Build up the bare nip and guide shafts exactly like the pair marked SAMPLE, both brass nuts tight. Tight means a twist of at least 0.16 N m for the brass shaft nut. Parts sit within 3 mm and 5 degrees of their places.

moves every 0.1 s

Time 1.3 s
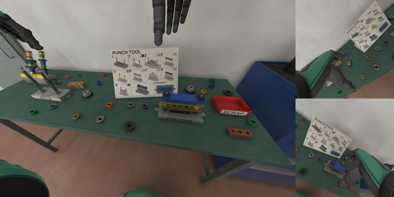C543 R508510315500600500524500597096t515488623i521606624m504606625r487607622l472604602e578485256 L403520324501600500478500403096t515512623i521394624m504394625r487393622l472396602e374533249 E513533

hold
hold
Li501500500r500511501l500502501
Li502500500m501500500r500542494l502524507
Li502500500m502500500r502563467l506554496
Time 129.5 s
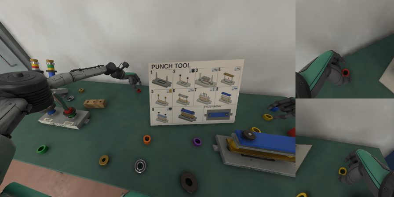C543 R652600324453587517535500594029t515516624i515577625m506544575r490540566l478539559e625542222 L480600389547587482464500407029t515484625i515423625m507457574r490460566l478461560e415539300 E513533

R500499500500501500500
hold
hold
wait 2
R499499500
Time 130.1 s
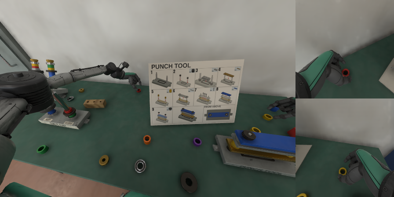C543 R652600324453587518536500593029t515516624i515577625m506544575r490540566l478539559e625542222 L480600389547587482464500407029t515484625i515423625m507457574r490460566l478461560e415539301 E513533

L499499500
R499500500
hold
hold
hold
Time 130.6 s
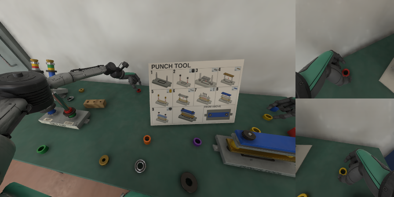C543 R652600324453587518536500593029t515516624i515577625m506544575r490540566l478539559e625542222 L479600389547587482464500407029t515484625i515423625m507457574r490460566l478461560e415539300 E513533

R501508499t500505500i500495500 L500508500t500494500i500505500
R502516498 L499516501
R501519499t500505500i500495500 L499519501t500494500e505507501
R500516500t500504500i500495500 L500516501t500495500i500504500
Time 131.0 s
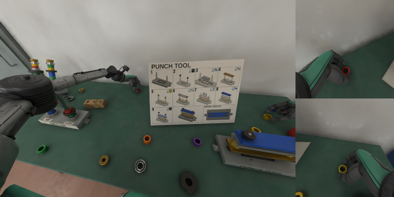C543 R652606324453587517536501593021t515521624i515572625m506543575r490540566l478539559e624544223 L479606390547587482464500407020t515478625i515428625m507457574r490460566l478461560e417541301 E513533

R500510500t500504500i500495500 L500509500501500500500t500495500i500504500
Ri500495500 Lt499495499i500504500
Rt500504500i500495500 L499500500t499495499i500504500
Rt500504500i500497500 Lt500498499i500502499
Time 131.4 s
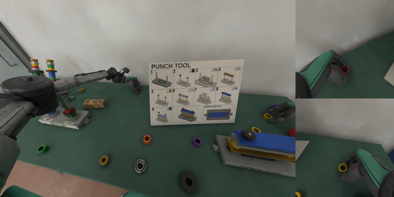C543 R652607324453587518536500593016t515524625i515568626m506543575r490540566l478539559e624545224 L479607390547587482464500407015t515474624i515431626m507457574r490460566l478461560e417543301 E513533

Rt500505499i501494498m500500499r500500499 Lt501492498i501509498m500500499r500499498l501500499
Rt501511497i502488496m500500497r500500497l501501498 Lt502486496i502515496m500500497r500500497l501500497
Rt501517495i502483494 Lt502483496i503516496
R499497500i502484495m500500497r500500497l501501497 L500497499m500500497r500500497l501500497
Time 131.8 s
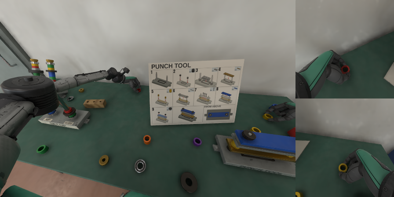C543 R652607324453587518536500593014t515525624i515566625m506544572r490540564l479540557e624545224 L479607390547587482464500407013t515473624i516432625m507457571r490460563l479461557e417543301 E513533

R497486500501499500500m500500497r500500497 L500488499m500500497r500500497
R492474500500498500500m500500497r500500497l500500498 L498476499m500500497l500500498
R478468500500492500500m500500497r500500497l500500498 L495464496500503500500m500500497r500500497l500500498
R463469500500486500500 L492457493500506500500
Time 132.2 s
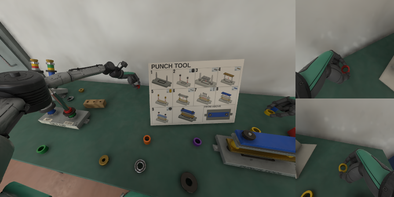C543 R646597324452587514528500596014t515525624i515566625m506544568r490540560l479540554e625542221 L478596389546587481462501408013t515473624i516432625m507457567r490460560l479461554e414538300 E513533

R453472501500483500500m500500497r500501497l500501498 L490454491500508500500m500500497r500499497l500499498e489480495
R450474501500483500500 L489454491500509500500e491480495
R449474500500483500500m500500497r500501498l500501498 L489454490500509500500
R449476498500483500500e501492500 L489457490499509500500m500499498r500499499l500499498
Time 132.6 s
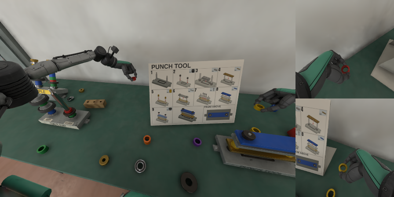C543 R627588324450587504507500600014t515525624i515566625m506544565r490541558l478541552e625539219 L474580385544587477452501412013t515473624i516432625m507457565r490459558l478460553e410531298 E513533

R448477496500483500500m500501498r499501499l500501498 L491464492499507500500
R448479495500483500500 L494474495500505500500
R447482493500484501500 L497486497500503500500t502484496m500499499r500499499l500499500
R446483492500484501500m500501499r500501499
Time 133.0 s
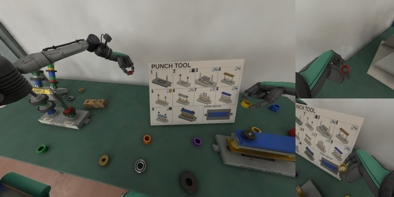C543 R602578321451587491481500598015t515525624i515566625m506545563r490542557l478542551e625536219 L471568382542587473445500416014t515472624i516432625m507455563r490458556l478458551e409527297 E513533

R446486491500484500500
R445487493500485500500
R444489495499486501500e497496515
R444490497499487501500e496495518
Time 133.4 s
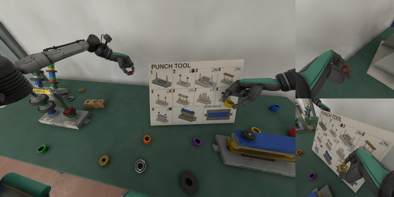C543 R582574318454587481462500593015t515525624i515566625m506546563r490542556l478542551e625536223 L471568383542587473445500416014t515472624i516432625m507455563r490458556l478458551e409528297 E513533

R444491498500488500500e495496521
R444492499500489500500e494498523 Lt503485496r499499499
R444492502500490500500
R445493503500491501500
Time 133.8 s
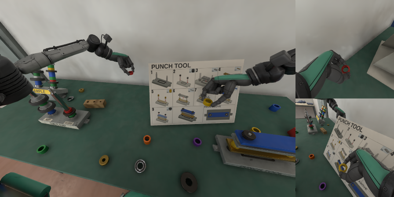C543 R556570318458587473446501584015t515525624i515566625m506546563r490542556l478542551e622534233 L471568383542587473445500416014t517473624i516432625m507455563r490457556l478458551e409528297 E513533

R454494503500492501500
R466496502500494500500
R482497501500497500500
hold
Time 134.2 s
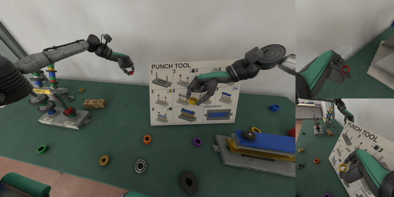C543 R544569319461587470440501580015t515525624i515566625m506546563r490542556l478542551e618534241 L471569383542587473445500416014t517473624i516432625m507455563r489457556l478458551e409527297 E513533

hold
hold
hold
hold
B500502500
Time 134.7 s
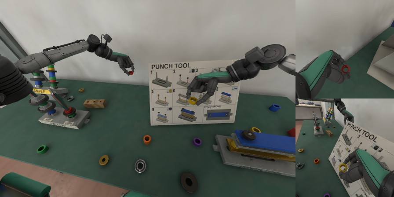C543 R544569319460587470440500580015t515525624i515566625m506546563r490542556l478542551e618534241 L471569383542587473445500416014t517473624i516432625m507455563r489457556l478458551e409528297 E513533

B498506500
B496512500
B493518500
R497499499 B491525500
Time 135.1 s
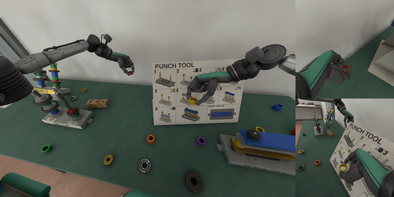C543 R544569319460586470440500580015t515525624i515566625m506546563r490542556l478542551e619534242 L471568383542587473445500416014t517473624i516432625m507455563r489457556l478458551e410527297 E513533

B488531500
B487536500
B485540500
B484544500
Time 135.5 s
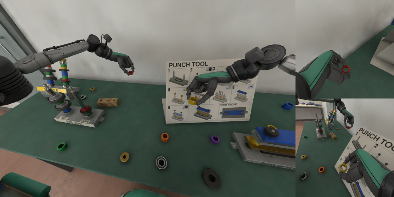C543 R544569319460586470440500580015t515525624i515566625m506546563r490542556l478542551e621534242 L471568383542587473445500416014t517473624i516432625m507455563r489457556l478458551e411527297 E513533

B482548500
B482551500
B481554501
B480555501
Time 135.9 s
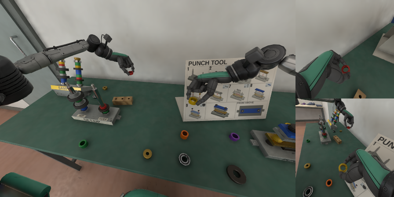C543 R544569319460587470440500580015t515525624i515566625m506546563r490542556l478542551e621534242 L471568383542587473445500416014t517473624i516432625m507455563r489457556l478458551e412527297 E513533

B479556500
B480555500
B480554500
B481553500
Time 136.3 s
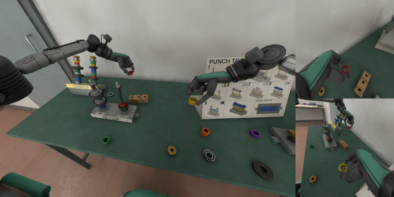C543 R544569319460587470440500580015t515525624i515566625m506546563r490542556l478542551e619534242 L471568383542587473445500416014t517473624i516432625m507455563r489457556l478458551e409528297 E513533

B481551500
B483548500
Lt500485495i501516495 B484544500
B486539500
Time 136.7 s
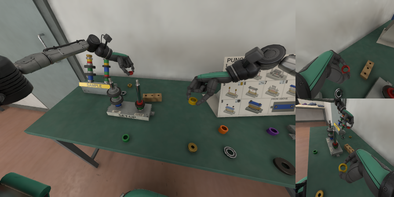C543 R544569319460587470440500580015t515525624i515566625m506546563r490542556l478542551e619534242 L471568383542587473445500416014t517473624i516432625m507455563r489457556l478458551e409528297 E513533

B487534500
B489529500
B492523500
B494517501
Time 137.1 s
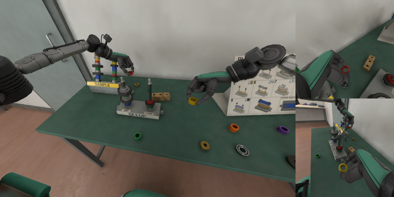C543 R544569319460587470440500580015t515525624i515566625m506546563r490542556l478542551e619534242 L471568383542587473445500416014t516473624i515433625m507455563r489457556l478458551e409528297 E513533

B496511500
hold
hold
hold
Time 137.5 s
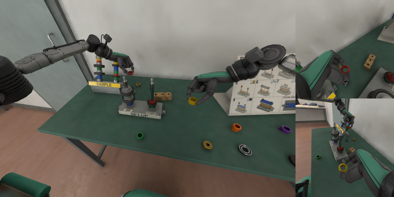C543 R544569319460587470440500580015t515525624i515566625m506546563r490542556l478542551e618534242 L471568383542587473445500416014t516473624i515433625m507455563r489457556l478458551e409528297 E513533

hold
hold
hold
L497492489500503500500
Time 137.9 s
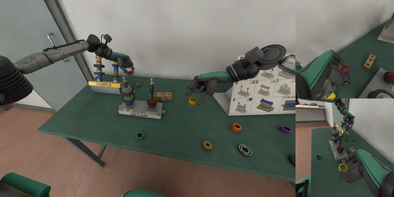C543 R544569319460587470440500580015t515525624i515566625m506546563r490542556l478542551e619534241 L471569383542587473445500416014t516473624i515433625m507455563r489457556l478458551e409527297 E513533

L496484477500507500500
L493477466500511500500
L492473460500513500500
Rt501517495i502485496r500501500 L491472457500514500500
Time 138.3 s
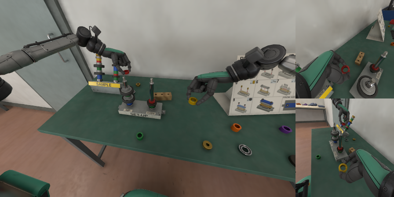C543 R544569319460587470440500580015t515525624i515566625m506546563r490542556l478542551e618534241 L469560370538587468435500424014t516473624i515433625m507455563r489457556l478458551e401526291 E513533

L491473458500514500500e481492483
L493477465499512500500t500484496
L495482474499508500500
L497491486499505500500
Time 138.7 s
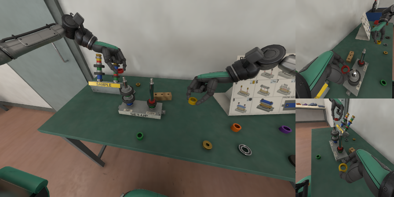C543 R544569319460587470440500580015t515526624i515567625m506546563r490543556l478542551e618534242 L466551355532587462423500436014t516473624i515433625m507455563r489457556l478458551e394523285 E513533

hold
hold
hold
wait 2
L501499499
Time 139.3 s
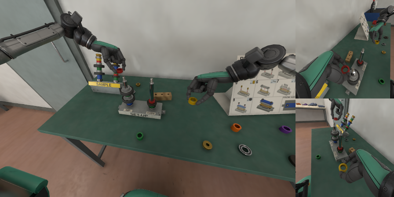C543 R544569319460587470440500580015t515526624i515567625m506546563r490543556l478542551e618534242 L465550354531587461422500437014t515473624i515433625m507455563r489457556l478458551e394523285 E513533

hold
hold
hold
L507502492
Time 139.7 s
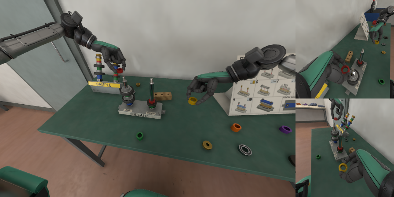C543 R544569319460587470440500580015t515526624i515567625m506546563r490543556l478542551e618534241 L466550354531587461422500437014t515473624i515433625m507455563r489457556l478458551e394523285 E513533

L513505484
L513507484
L509507488
L505511494
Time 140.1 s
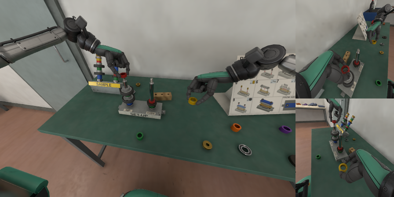C543 R544569319460587470440500580015t515526624i515567625m506546563r490543556l478542551e618534242 L470553348531587461422500437014t515473624i515433625m507455563r489457556l478458551e392525283 E513533

L502515498
L500517500
L499516500
L500519500
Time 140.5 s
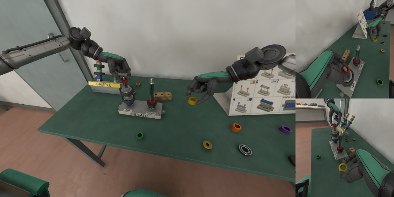C543 R544569319460587470440500580015t515526624i515567625m506546563r490543556l478542551e618534241 L471560348531587461422500437014t516473624i515433625m507455563r489457556l478458551e391527282 E513533

L500523500
L501521500e499502499
L501515500
L501506500
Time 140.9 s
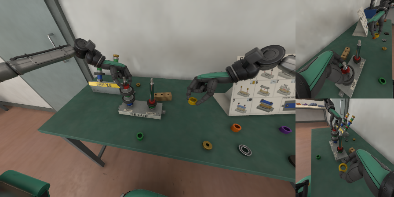C543 R544569319460587470440500580015t515526624i515567625m506546563r490543556l478542551e618534242 L471568348532587461422500437014t515474624i515433624m507455563r489457556l478458551e391528282 E513533

L501503499
hold
hold
R489494503500503500500 L500501500t500487497i502511497
